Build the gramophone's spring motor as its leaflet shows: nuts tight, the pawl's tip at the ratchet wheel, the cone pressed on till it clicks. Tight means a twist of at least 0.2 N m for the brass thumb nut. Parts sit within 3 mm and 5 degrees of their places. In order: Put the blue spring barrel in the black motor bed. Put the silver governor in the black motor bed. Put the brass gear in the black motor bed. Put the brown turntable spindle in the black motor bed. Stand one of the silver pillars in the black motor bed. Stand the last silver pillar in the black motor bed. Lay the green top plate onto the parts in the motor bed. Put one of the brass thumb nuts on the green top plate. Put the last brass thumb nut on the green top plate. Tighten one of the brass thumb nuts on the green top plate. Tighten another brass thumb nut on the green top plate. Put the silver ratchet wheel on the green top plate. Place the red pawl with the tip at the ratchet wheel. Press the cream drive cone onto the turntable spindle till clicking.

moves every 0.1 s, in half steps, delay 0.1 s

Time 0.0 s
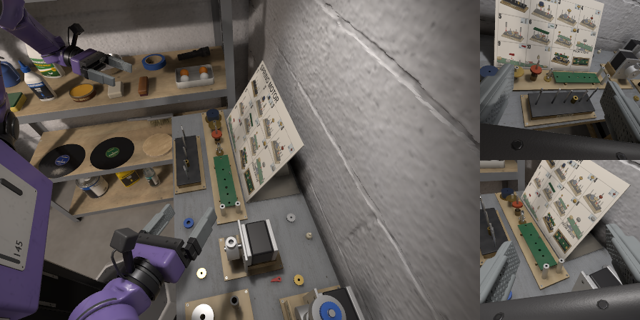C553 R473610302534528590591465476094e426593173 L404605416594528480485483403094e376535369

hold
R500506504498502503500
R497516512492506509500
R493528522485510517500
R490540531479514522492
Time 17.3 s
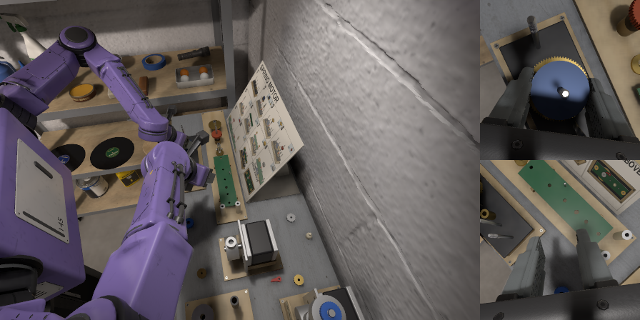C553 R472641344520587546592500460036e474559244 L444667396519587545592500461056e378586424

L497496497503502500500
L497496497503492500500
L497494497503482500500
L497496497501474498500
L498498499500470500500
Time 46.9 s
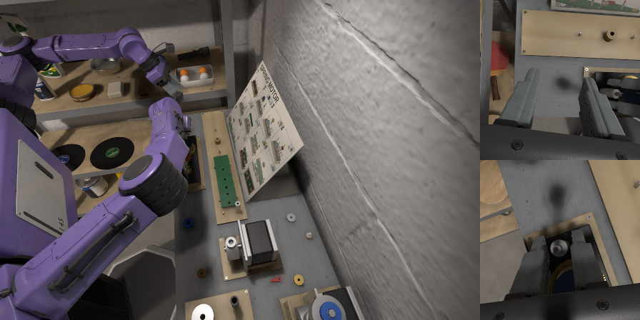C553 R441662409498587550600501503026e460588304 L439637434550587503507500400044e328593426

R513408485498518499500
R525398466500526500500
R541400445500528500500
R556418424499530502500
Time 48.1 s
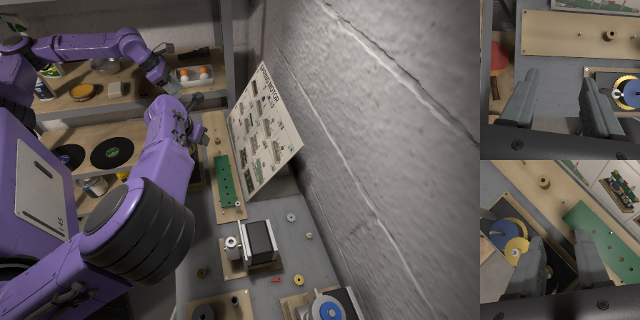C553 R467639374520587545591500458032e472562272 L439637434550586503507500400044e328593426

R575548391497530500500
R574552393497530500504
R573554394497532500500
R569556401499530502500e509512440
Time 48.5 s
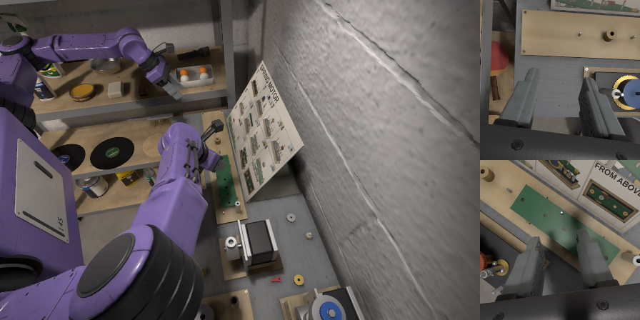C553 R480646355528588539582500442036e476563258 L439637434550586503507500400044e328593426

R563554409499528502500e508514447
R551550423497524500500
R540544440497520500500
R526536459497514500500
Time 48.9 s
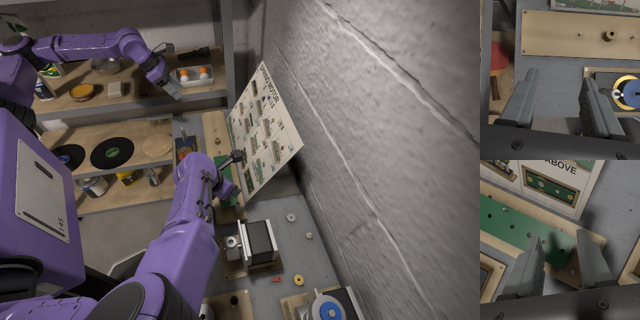C553 R492655340533588534571500430036e478565248 L440637434550586503507500400044e328593426

R515522479
R506508492500504500500
hold
hold
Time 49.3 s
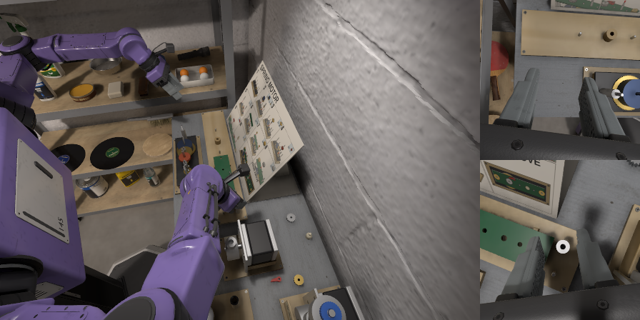C553 R495660335535588531566500425036e478567246 L440637434550587503507500400044e328593426

hold
R498520499
R498540499
R498550499
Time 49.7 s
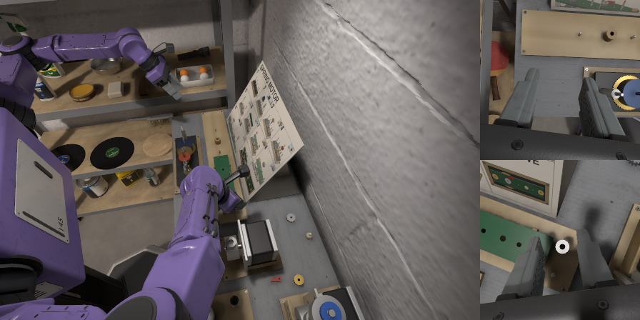C553 R495662334535588531566500425036e479567246 L439637434550586503507500400044e328593426

R501544498
R500528500
R500512500
hold
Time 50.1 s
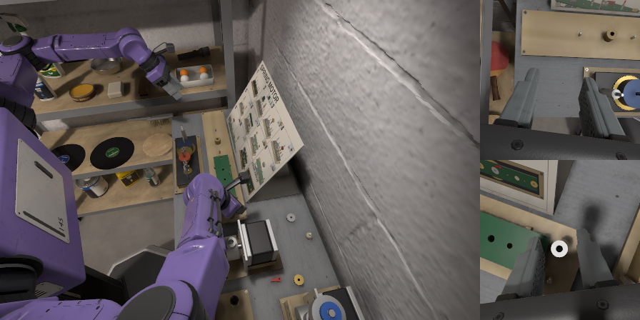C553 R495669334535589531566500425036e480571249 L440637434550587503507500400044e328593426

hold
R500500500500500500475
hold
hold
hold
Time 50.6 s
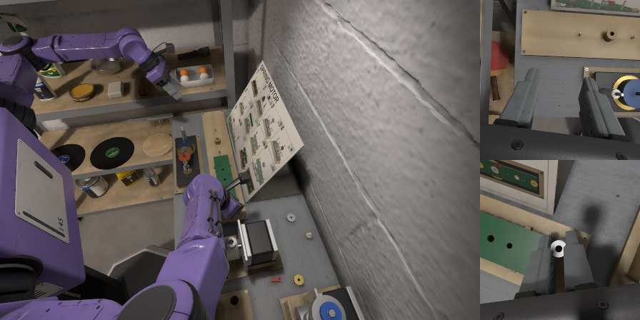C553 R495669334535588531566500425015e480572249 L439637434550587503507500400044e328593426

R500496500
R500480500
R500460500
R500440500
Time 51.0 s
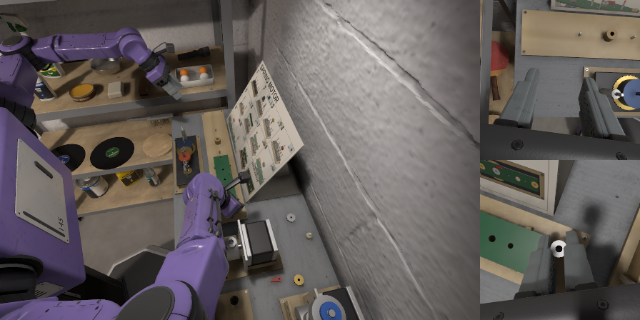C553 R495667334535588531566500425015e480571249 L440637434550587503507500400044e328593426

R497430500500498500500
R482432509500492500500
R466442521500484500500
R441448539500474500500
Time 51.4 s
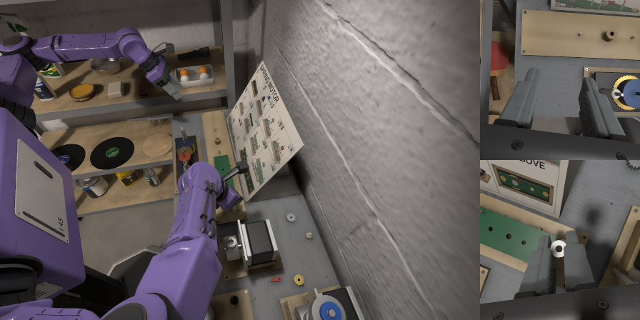C553 R494656335534588532568500427015e478566245 L439637434550586503507500400044e328593426

R418452554500466500500
R399452564500460500500
R390454570500456500500
R386458571500456500500
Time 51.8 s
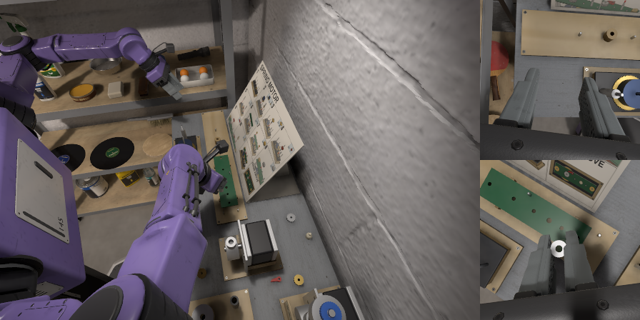C553 R480647344528588538581500442015e476561248 L440637434550587503507500400044e328593426

R386462571500456500500
R391470568502458501500
R400476560500462503500
R422490547500470503500
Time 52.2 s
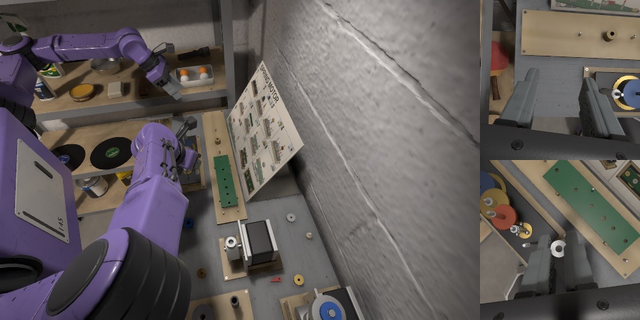C553 R460641356517588543593499464015e473558258 L439637434550587503507500400044e328593426

R443500533502478501500
R468506520502486501500
hold
hold
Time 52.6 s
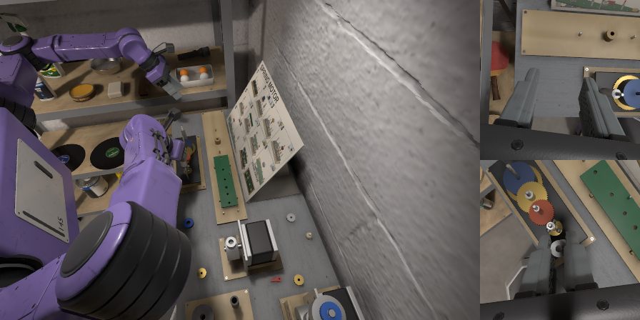C553 R451641362511588545597500476015e472559265 L439637434550587503507500400044e328593426

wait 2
R500502500
R500504500
R500508500
R501510498
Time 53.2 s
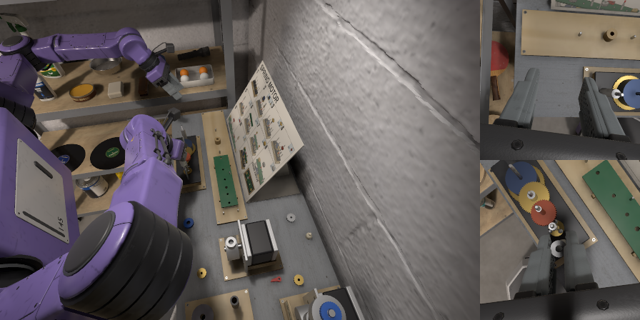C553 R451641362511588546597500477015e473559265 L439637434550586503507500400044e328593426

R501512498
R500512500
hold
R500504500
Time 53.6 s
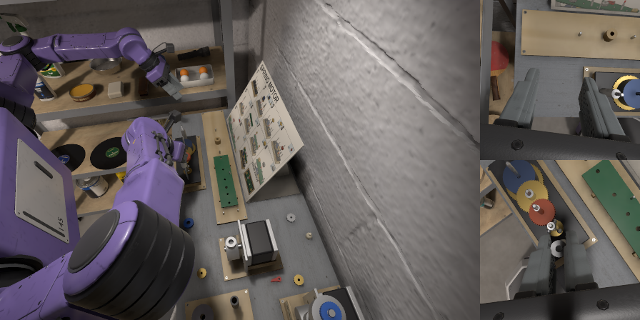C553 R451643362511588546597500477015e473560266 L439637434550587503507500400044e328593426

R500502500500500497500
hold
hold
R498500499500500500500
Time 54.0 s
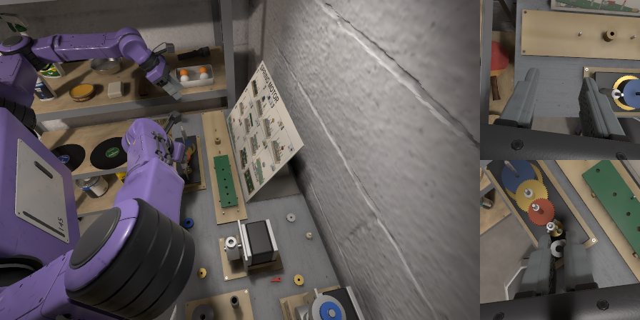C553 R451644362511588545597499477015e473560266 L439637434550587503507500400044e328593426

R501502498
R501516498e499500504
R501532498
R500552500
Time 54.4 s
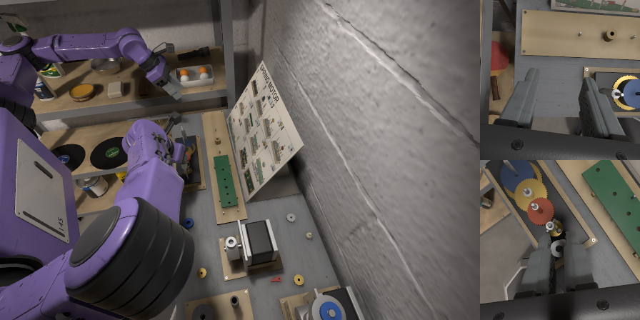C553 R451645362511588545597499477015e473560266 L439637434550587503507500400044e328593426

R500562500
R498566499
R498562499
R498550499
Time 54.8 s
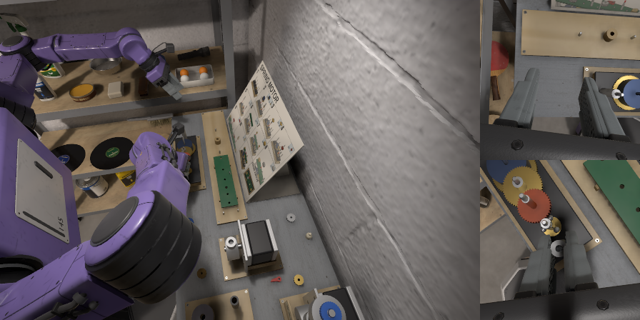C553 R451656362511588545597499477015e474564270 L439637434550587503507500400044e328593426

R498540499
R500524500
hold
R500502500
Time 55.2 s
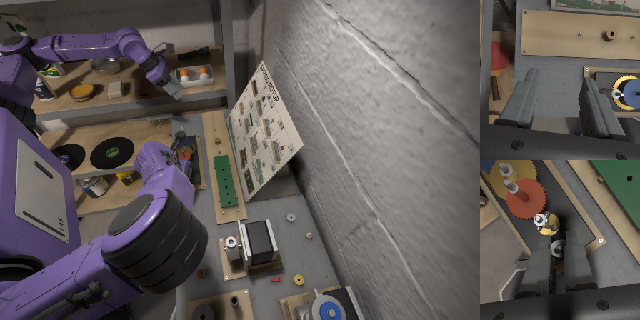C553 R451662362511588545597499477015e475568273 L439637434550587503507500400044e328593426

hold
hold
R498500499500500500511
hold
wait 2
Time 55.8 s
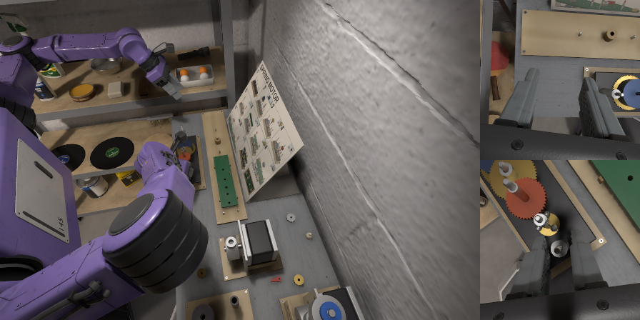C553 R451662362511588545597499477026e475568273 L439637434550587503507500400044e328593426

R500486500500498500500
R502462501500496500500
R507432501502490501500
R516406500503484500500
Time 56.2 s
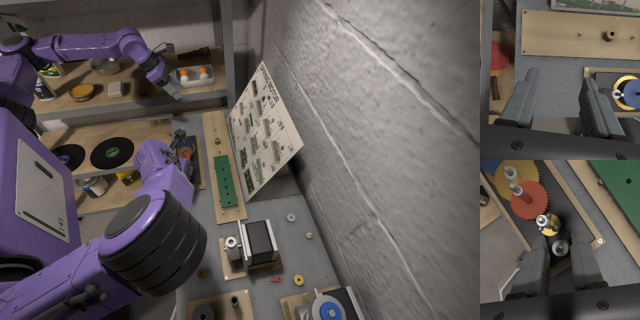C553 R451659362511588546598499478026e474567272 L440637434550587503507500400044e328593426

R533404501503478500508
R557418503503476500500
R581456505503476500517
R603500505504476501500
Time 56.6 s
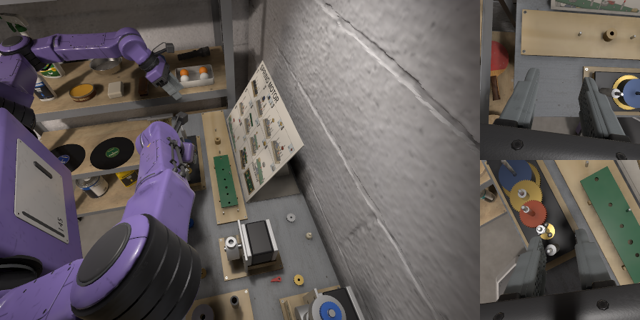C553 R457643363505588548600499490047e475562263 L439637434550586503507500400044e328593426

R608544504504474501516
R601576504504472501500
R584592502503472500507
R561596502503476500500
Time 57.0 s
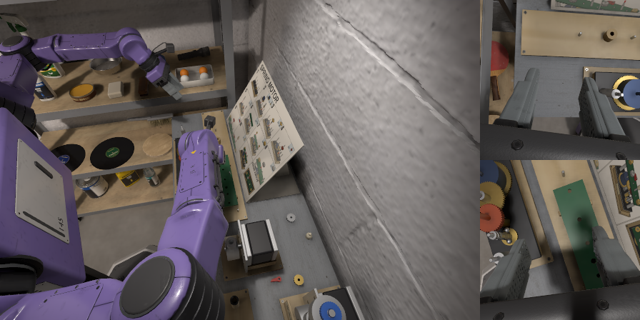C553 R475651364496587550600501506075e480572257 L440637434550586503507500400044e328593426

R541588501503480500500
R521574500503484500500
R511554499501488498500
hold
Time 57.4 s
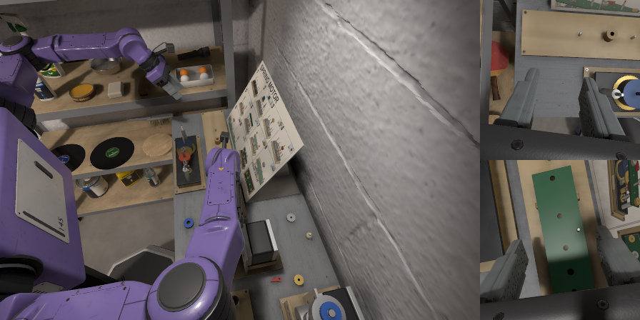C553 R482665364490586550598501518074e484585258 L440637434550586503507500400044e328593426

hold
hold
hold
R500520500
R500540500
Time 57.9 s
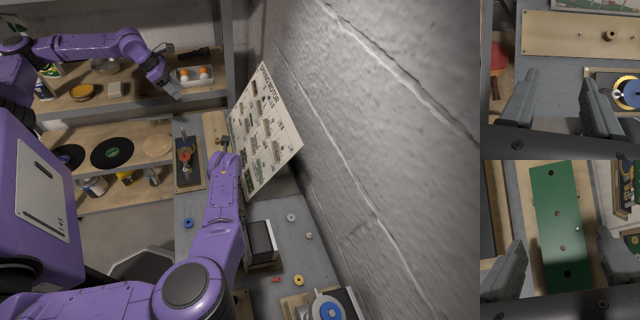C553 R482668364490586550598500520074e484588259 L439637434550586503507500400044e328593426

R501552498
R500544500
R500528500
R500512500
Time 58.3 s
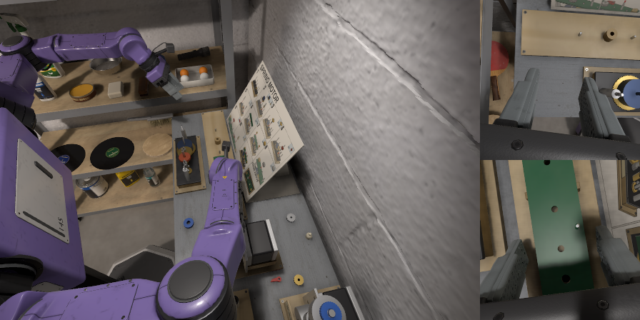C553 R482675364490586550598500520074e484591260 L440637434550587503507500400044e328593426

hold
hold
R500500500502500501473
hold
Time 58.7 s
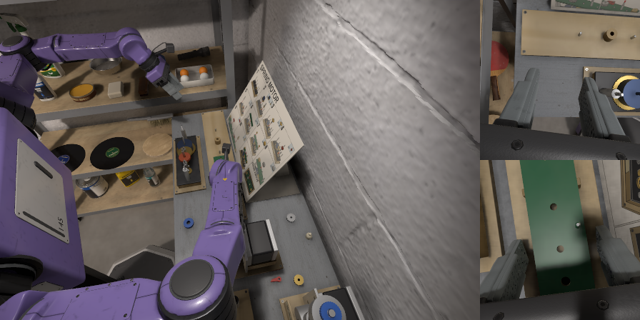C553 R482676364490586550598500520074e484592261 L439637434550586503507500400044e328593426

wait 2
R500498500
R500482500
R499462502
R489444509
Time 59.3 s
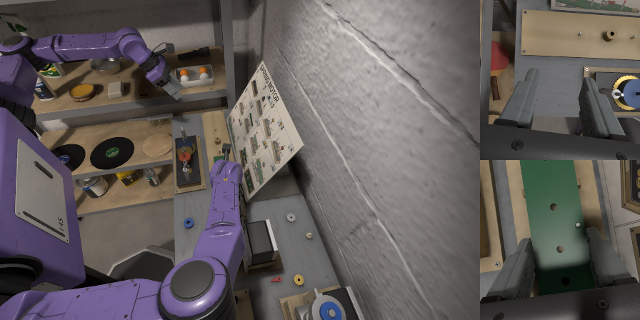C553 R482676364489586551598501520056e484592260 L440637434550587503507500400044e328593426

R476434522
R457424542
R443418559e482448550
R434414570e477448559
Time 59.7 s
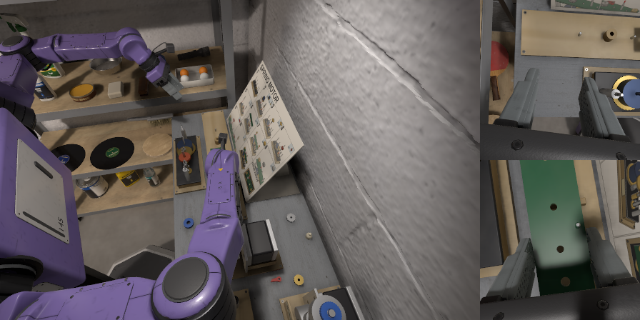C553 R479666367489586551598500520056e483587261 L440637434550587503507500400044e328593426

R430416574
R431422573
R434434567
R447454554
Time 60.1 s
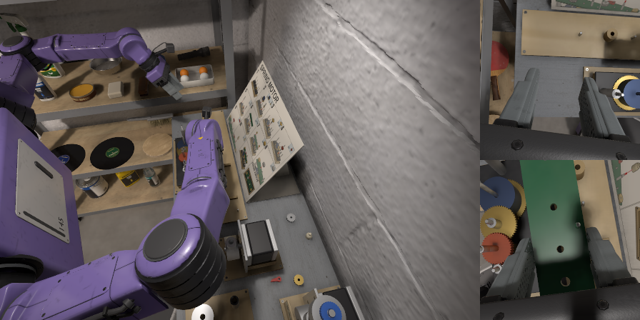C553 R467651380489586550598501520056e479579272 L439637434550587503507500400044e328593426

R458476541
R477490525
hold
hold
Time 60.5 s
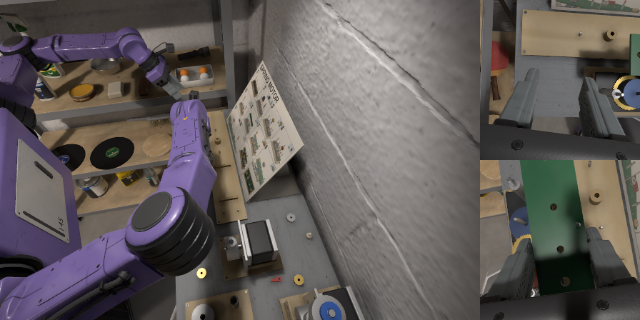C553 R459646388489586550598500520056e475576279 L439637434550587503507500400044e328593426

hold
R481498495
R460498492
R439498488
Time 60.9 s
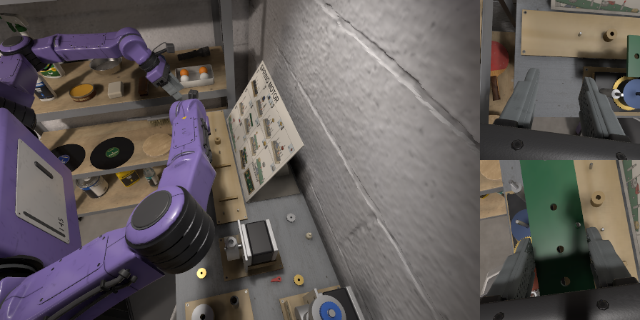C553 R459646388489586551598501520056e475576280 L440637434550587503507500400044e328593426

R433502486
R442510488
R460520492
R478526495500500500500
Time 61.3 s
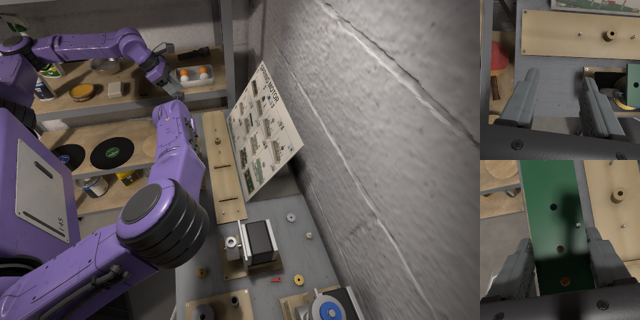C553 R448646386490586551598500520056e474573280 L439637434550586503507500400044e328593426

R491526498
R497520497
hold
hold
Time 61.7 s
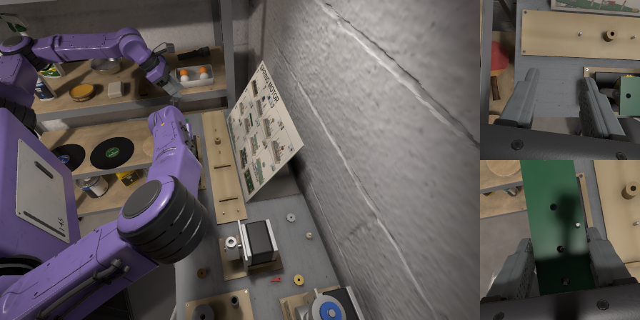C553 R446650386490586551598500520056e473574282 L440637434550587503507500400044e328593426

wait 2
R500500500
R500504500
R498510499
R500512500
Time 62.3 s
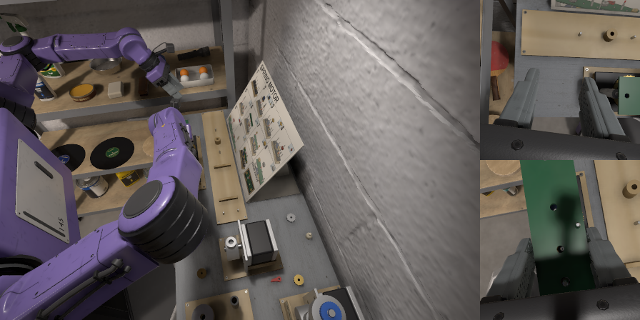C553 R446651385490586551598500520056e473574282 L439637434550587503507500400044e328593426

R500514500
R500514500
R501514498
R501514498e496496505
